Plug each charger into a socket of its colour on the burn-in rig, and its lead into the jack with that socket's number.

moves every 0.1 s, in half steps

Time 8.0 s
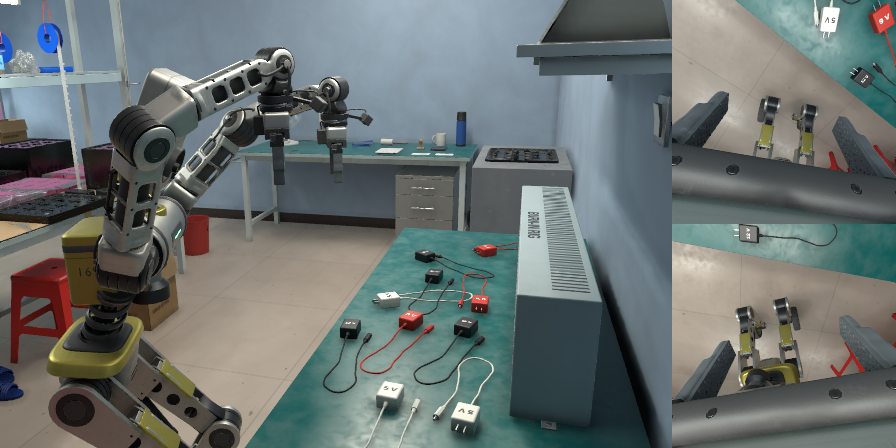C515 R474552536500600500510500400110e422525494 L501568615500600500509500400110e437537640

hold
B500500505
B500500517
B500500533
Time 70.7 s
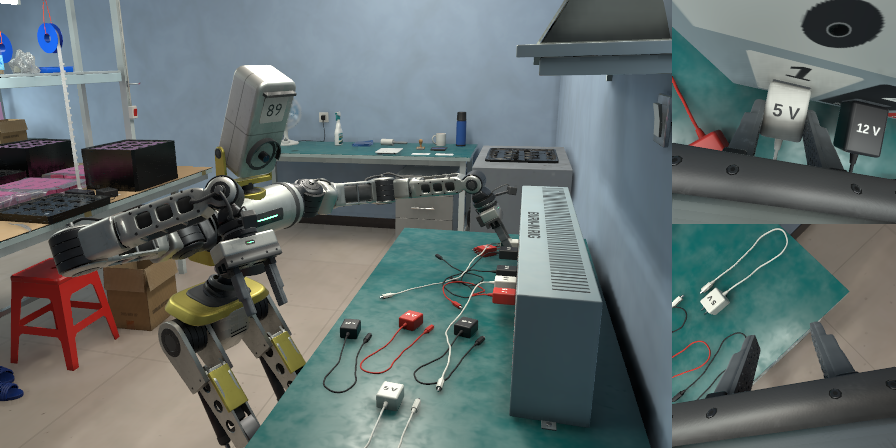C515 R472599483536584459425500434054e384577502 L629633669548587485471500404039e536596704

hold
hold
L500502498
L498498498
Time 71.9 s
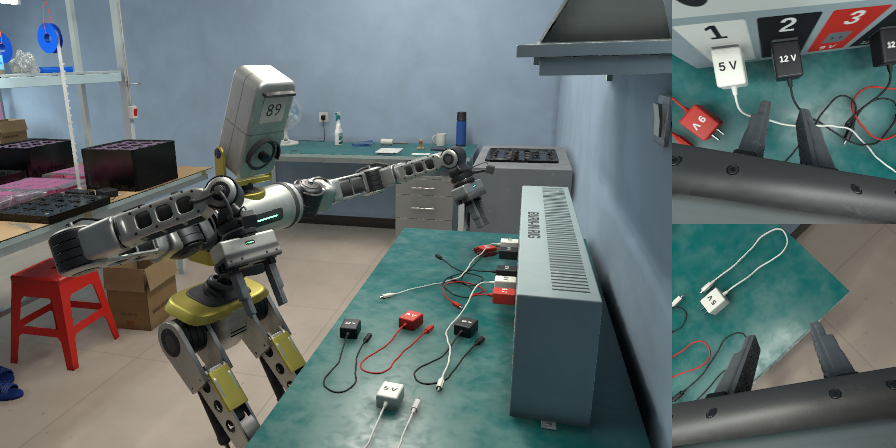C515 R472599483536584459425500434054e384577502 L604614658536588468433501426028e529590713

L412478437504584504500
L412486437504586504500
L414494437504584502500
L416498437504584502500
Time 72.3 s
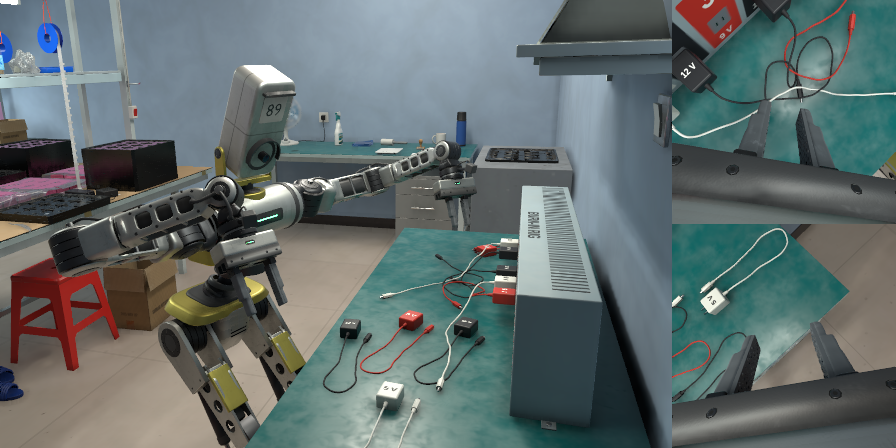C515 R472599483536584459425500434054e384577502 L585610645510590457402501479028e530591711

L416504439504584502500
L416508441504584500500e531512465
L416514441504582498500e531510461
L416520441506580498500
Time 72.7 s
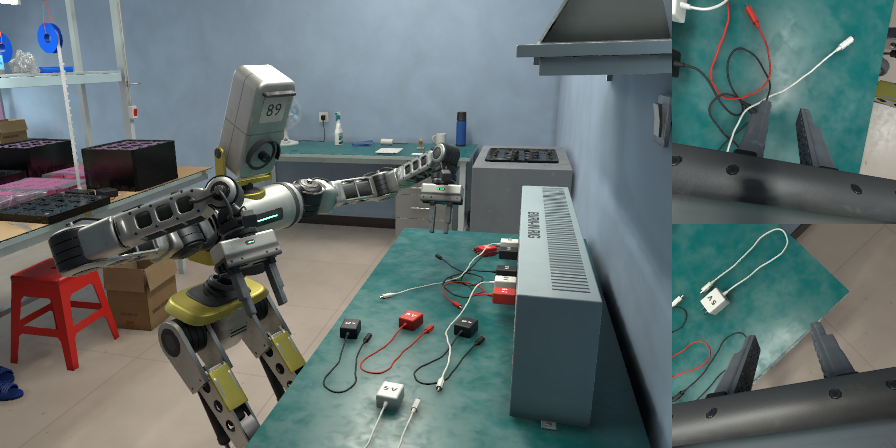C515 R472599483536584459425500434054e384577502 L569611633486591461406501534028e537594704

L416526441504576498500
L420532441502568498500
L424542445502556498500
L428548447502544500500
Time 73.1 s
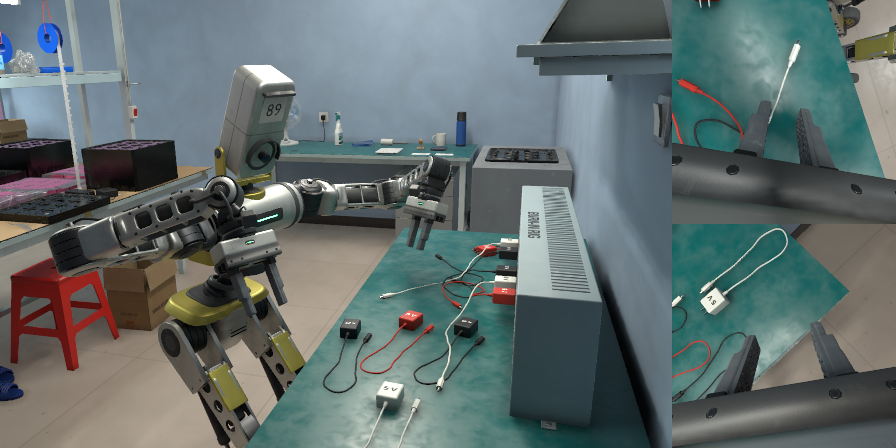C515 R472599483536584459425500434054e384577502 L551618620470593476438500578028e543599693

L440552454500524500500
L453552464500508500500
L469546477
L483538485
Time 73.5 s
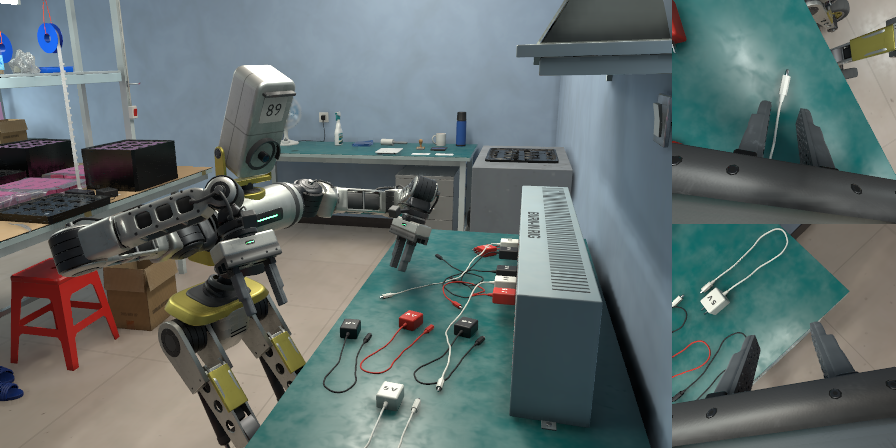C515 R472599483536584459425500434054e384577502 L539630611467593482451500587028e545604688

L492522494
hold
hold
hold
hold
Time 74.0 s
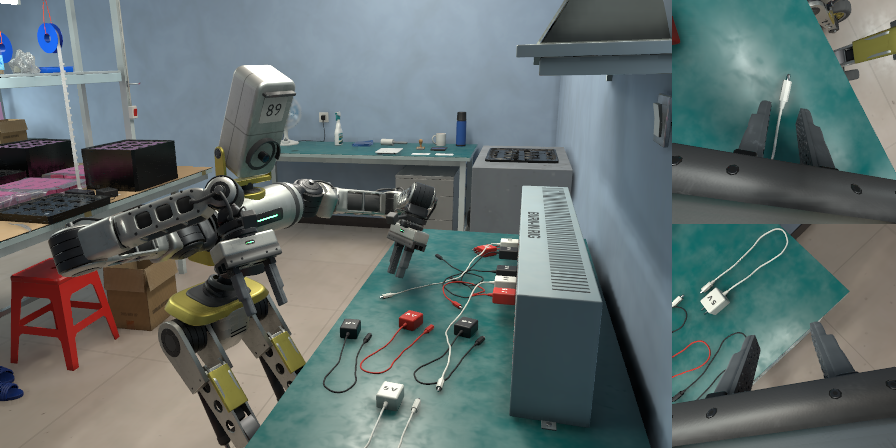C515 R472599483536584459425500434054e384577502 L537633610467593482451500587028e545605688

L494518496
L486536493e498504502
L482546491500502500500
L482544491
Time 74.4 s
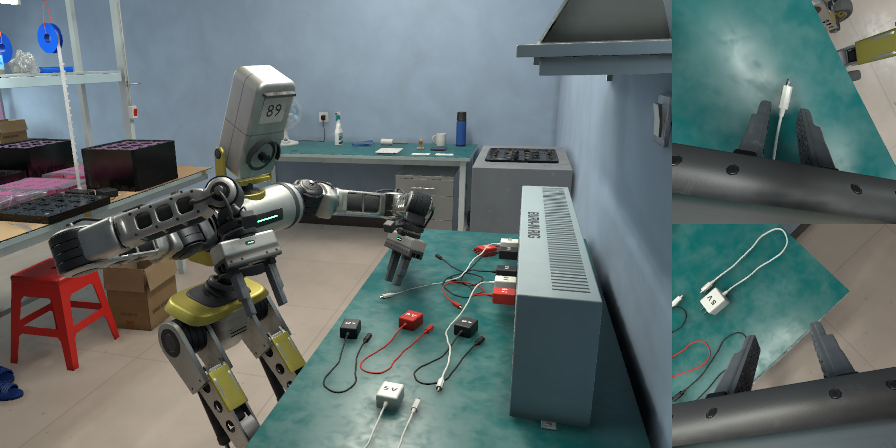C515 R472599483536584459425500434054e384577502 L536638609467593482451500587028e544606688

L484540491
L488532494
L492520496
L496510498500500500472
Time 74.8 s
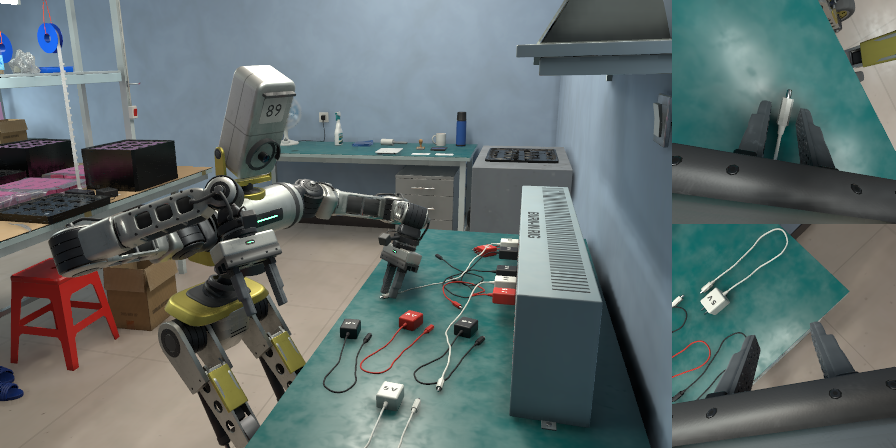C515 R472599483536584459425500434054e384577502 L532646608467593482452500588028e544609688

L498504500
hold
hold
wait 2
L510478506
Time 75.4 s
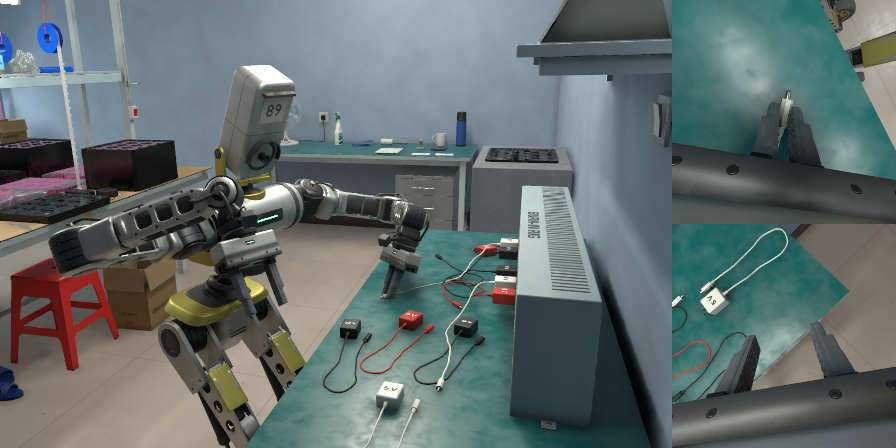C515 R472599483536584459425500434054e384577502 L532647607467593482452500588011e544609688

L522454513500498500500
L539434521500482500500
L555426528500462500500
L569426535500442500500
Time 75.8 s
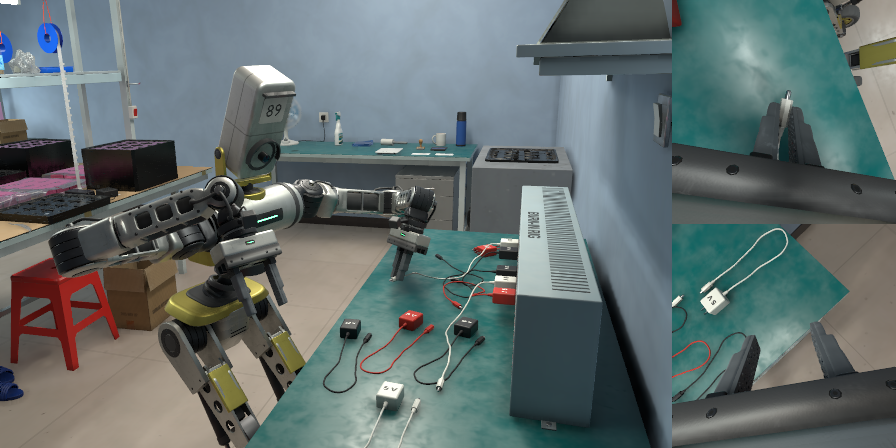C515 R472599483536584459425500434054e384577502 L540634612470593477440500580011e543603692

L575432539500428500500
L579440541500420500500
L581448541500416500500
L581456541500414500500
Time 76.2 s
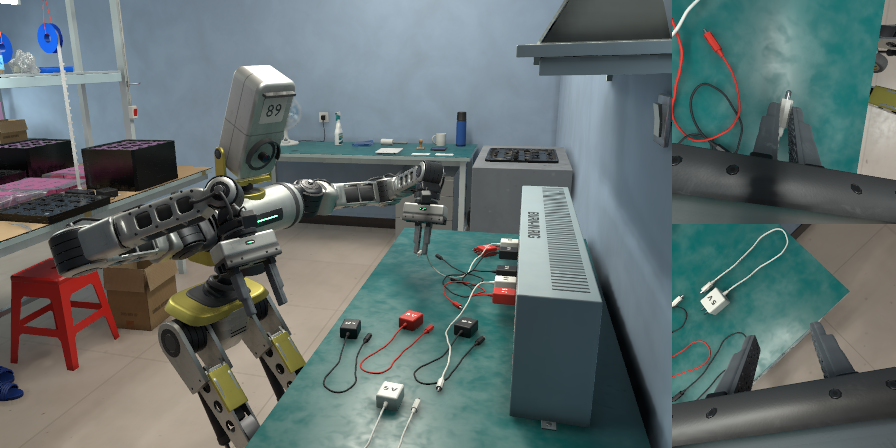C515 R472599483536584459425500434054e384577502 L555622619485593466409500540011e538596702

L579462541500414500500
L579464541500414500500
L580468543500414500500
L582472547502412500500e502488500
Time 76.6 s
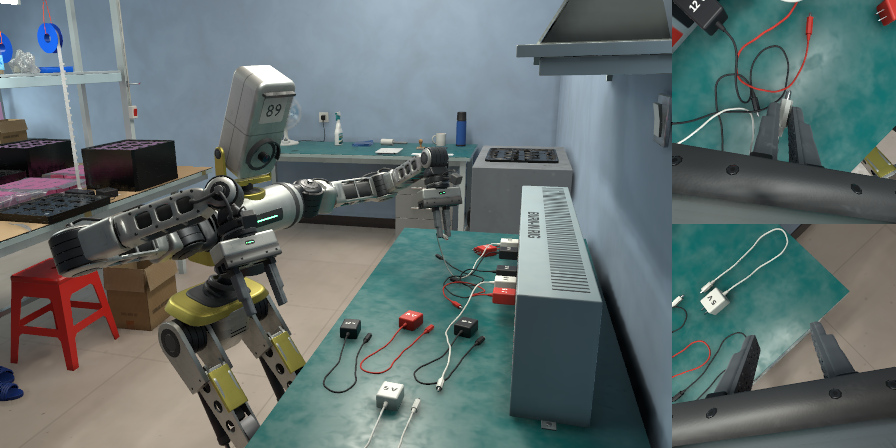C515 R472599483536584459425500434054e384577502 L573613629509593463403500476011e536594705

L586474551502412500500
L592476552500414500500
L596482554500418500500
L598486554500426498500
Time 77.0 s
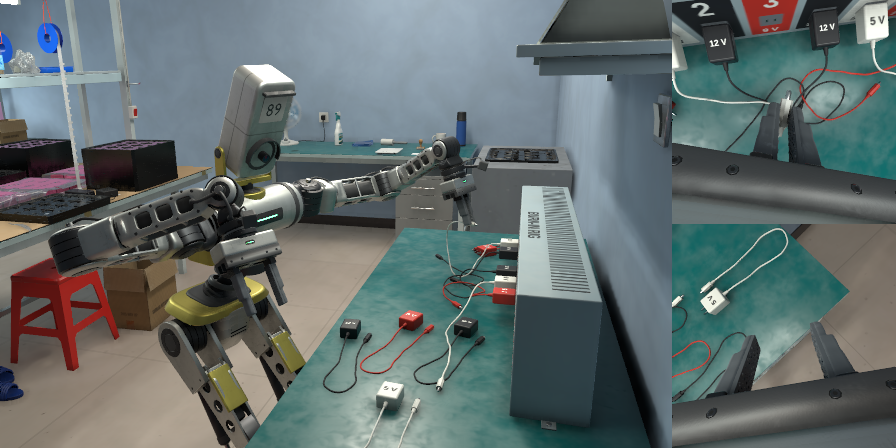C515 R472599483536584459425500434054e384577502 L595607641530593478443499418011e539592701

L598490550502440498500
L591498535502464500500
L581504523502486500500
L566506510
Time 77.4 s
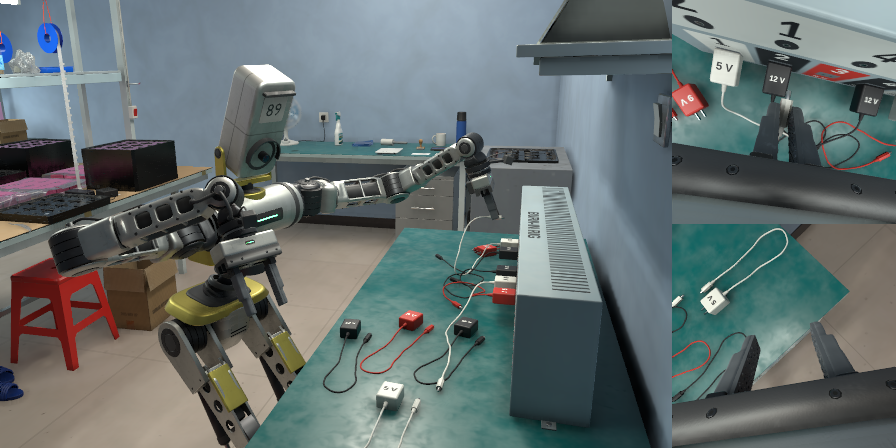C515 R472599483536584459425500434054e384577502 L615606650535593489471500404011e545592691

L548506500500500498500
L526504495
hold
L500500500
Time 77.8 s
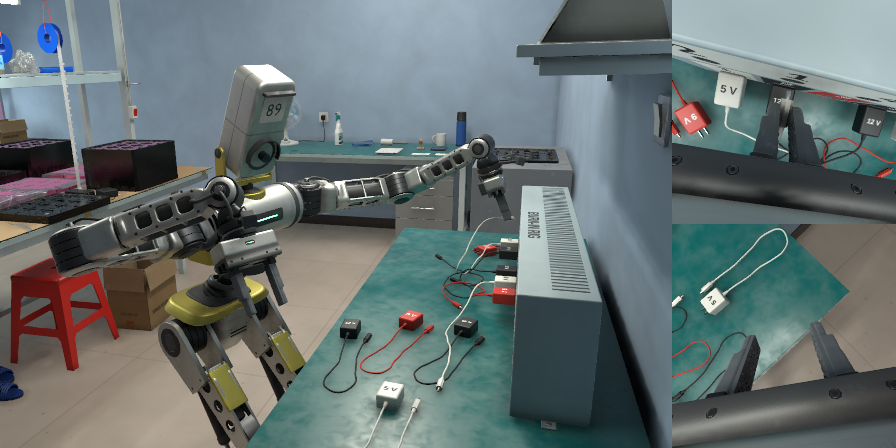C515 R472599483536584459425500434054e384577502 L621607650536593489471500404011e547591687

hold
hold
hold
hold
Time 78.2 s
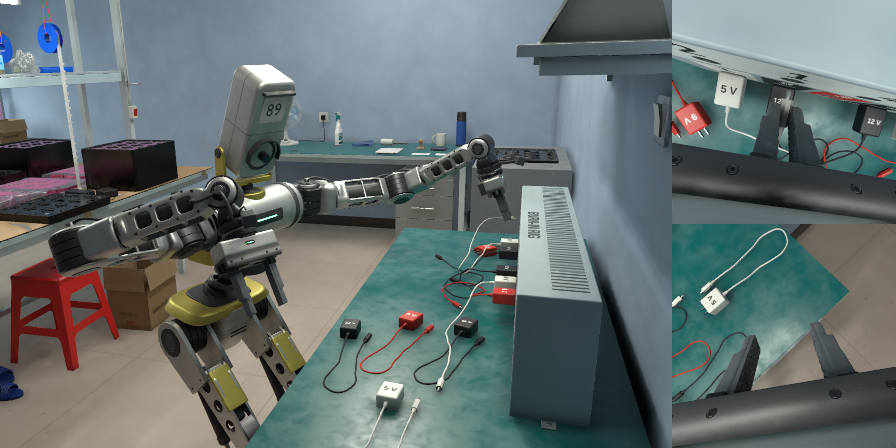C515 R472599483536584459425500434054e384577502 L621607650536593489471500404011e547591687

hold
hold
L502500500
L508500496
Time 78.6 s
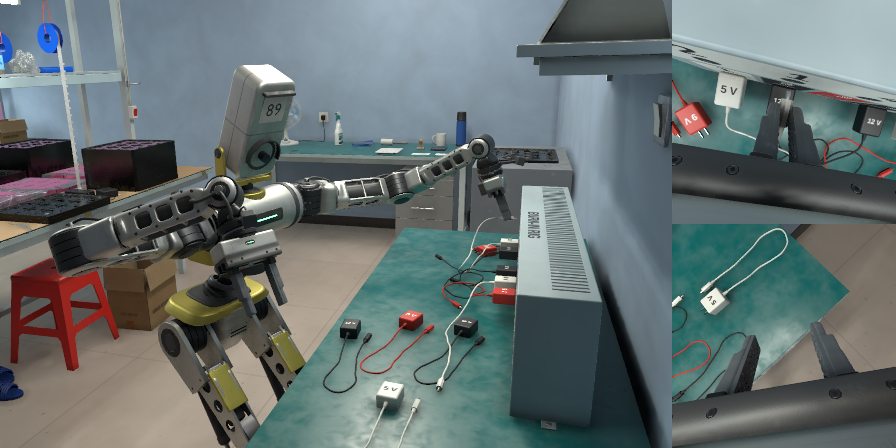C515 R472599483536584459425500434054e384577502 L621607650536593489471500404011e547591687

L514500493
L516502493
L514502495
L514502495
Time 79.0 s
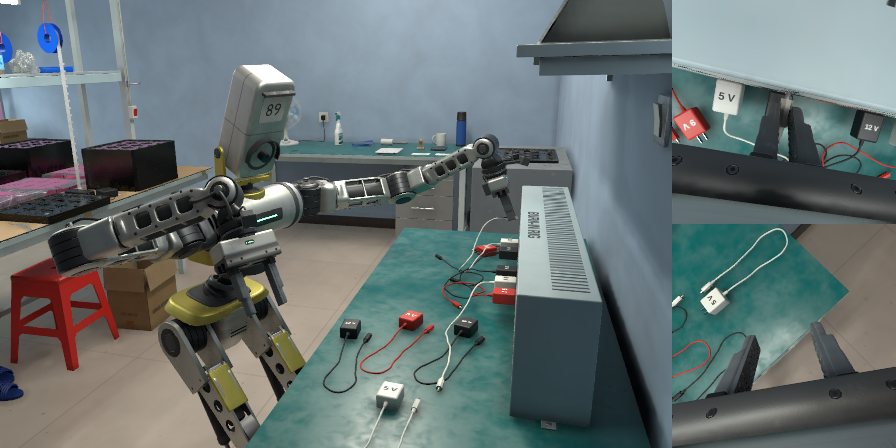C515 R472599483536584459425500434054e384577502 L624607649535593489471500404011e548590683

L518502495
L522502493
L526502493
L528502491
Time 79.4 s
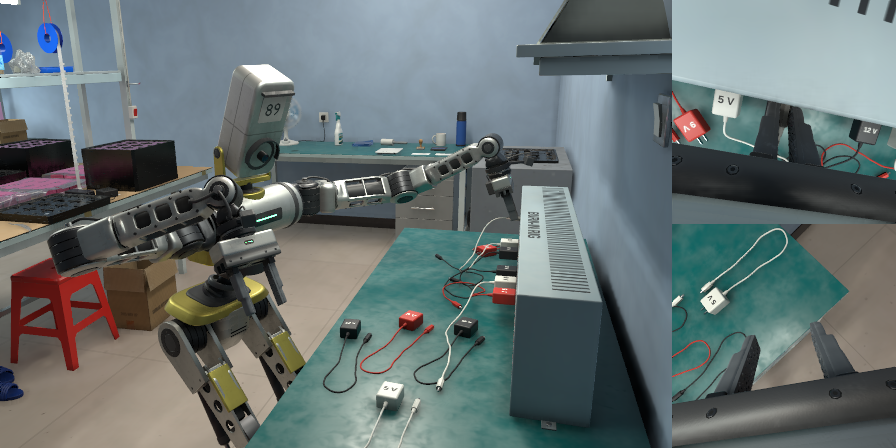C515 R471599483536584459425500434054e384577502 L626607648533594489471500404011e549589679

L528502491
hold
L524502493498500490500
L510502498
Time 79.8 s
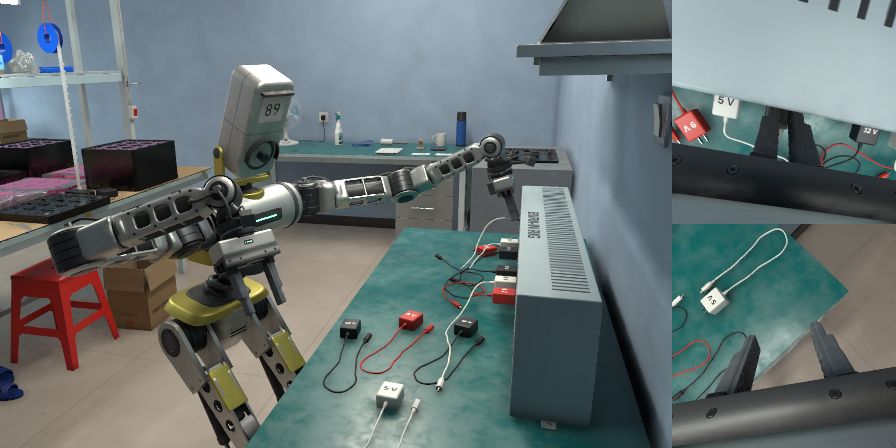C515 R471599483536584459425500434054e384577502 L626607648532594490471500404011e550588678

L496502502
L494502502
hold
hold
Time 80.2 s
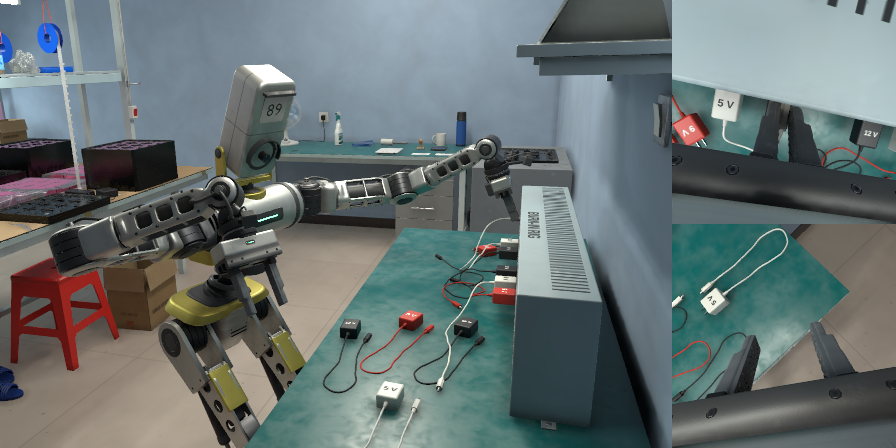C515 R472599483536584459425500434054e384577502 L626607648536592489471500404011e549590682

L494500502500500502515
hold
L496500500
hold
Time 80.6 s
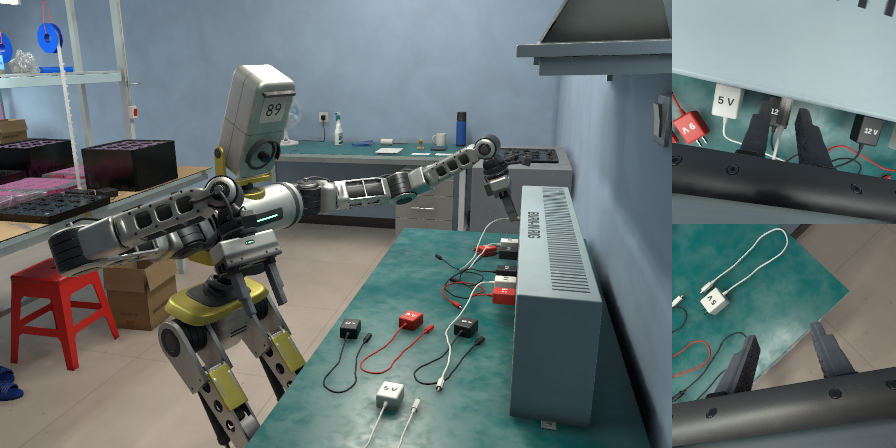C515 R472599483536584459425500434054e384577502 L625607648536593489471500404026e548590682

L498496500
L488476502
L474454497500502500500e494484510
L453444482500506498500e493486516
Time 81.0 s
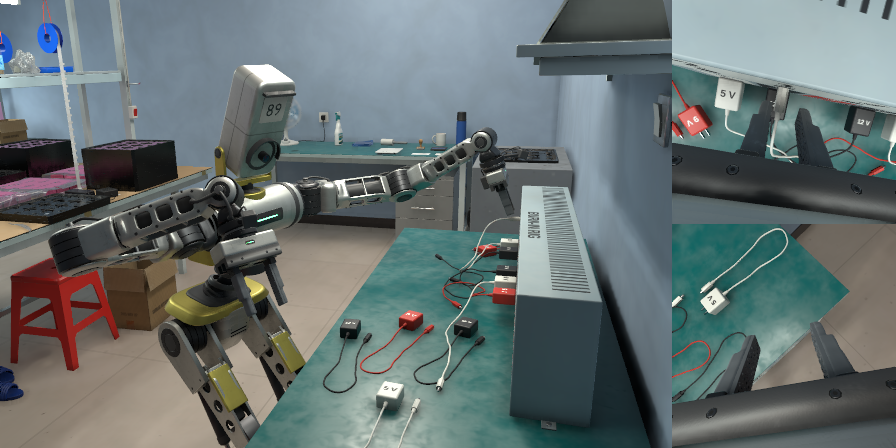C515 R472599483536584459425500434054e384577502 L621601648536593489470500405026e548588683

L433444463498510494500e491492524
L420460445496514492500
L414478433496516492500
L415494425496518492500
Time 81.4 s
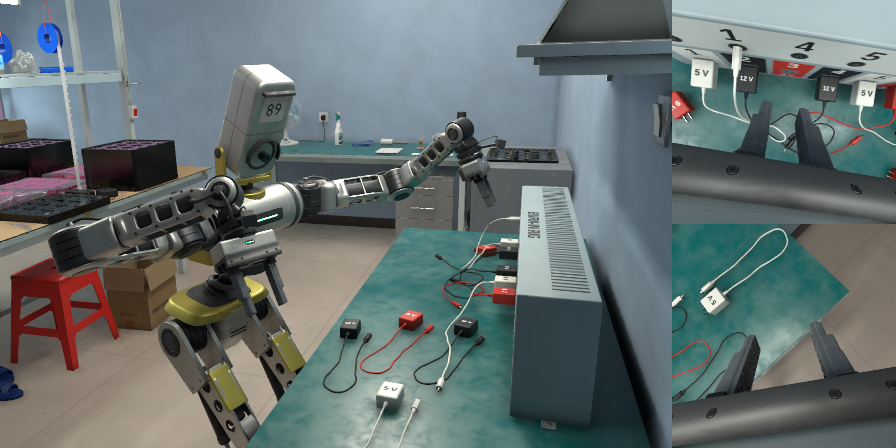C515 R472599483536584459425500434054e384576502 L604593635540590483460501409026e546589688

L417502421494520492500
L419508419494522492500
L419512417494520492500
L419514417494518494500
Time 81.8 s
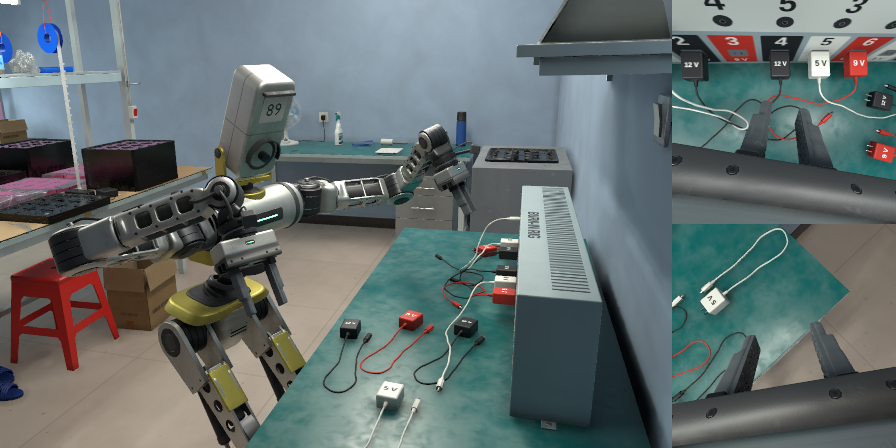C515 R472599483536584459425500434054e384576502 L586595618543586473447501415026e546592687

L419516419494518494500e509506478
L425516423494514496500e511502468
L431514429496508498500
L442512442
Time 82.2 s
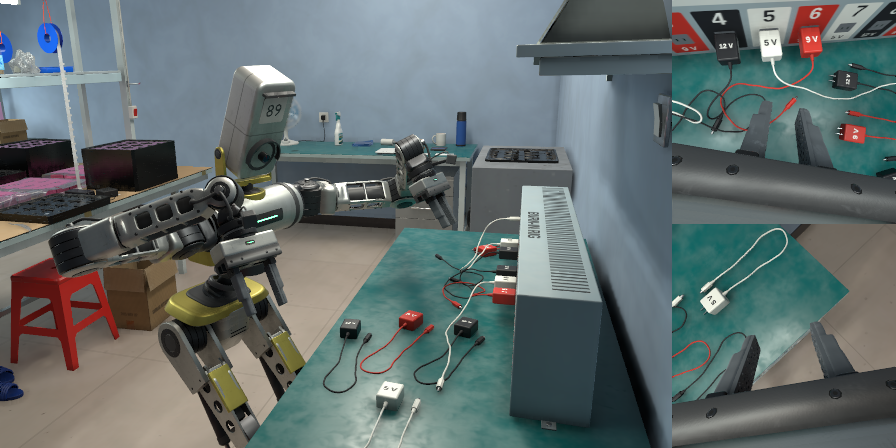C515 R472599483536584459425500434054e384577502 L570598602544584467440500420026e549593680

L456510456500502500500e509486470
L475506477e504482492
hold
hold
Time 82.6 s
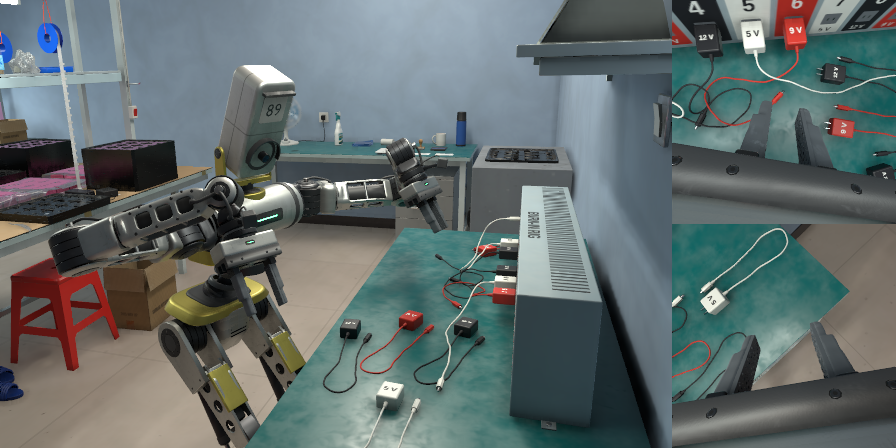C515 R472599483536584459425500434054e384577502 L565599598544584467439500420026e550591676

hold
hold
B500500496
B500500489
B500500481
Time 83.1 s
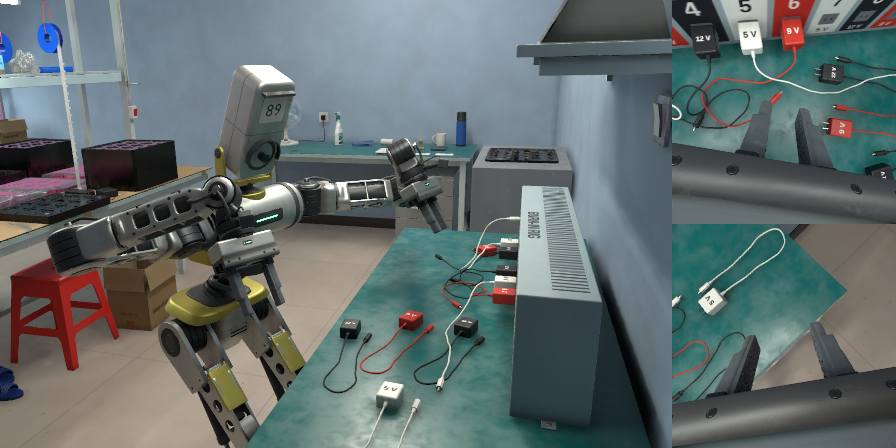C515 R470599482535584459424500435054e382577503 L565599596543584466438500421026e551591675

B500500473
R498500500 L500500498 B500500466
B500500459
R498500500 L498500498 B500500452
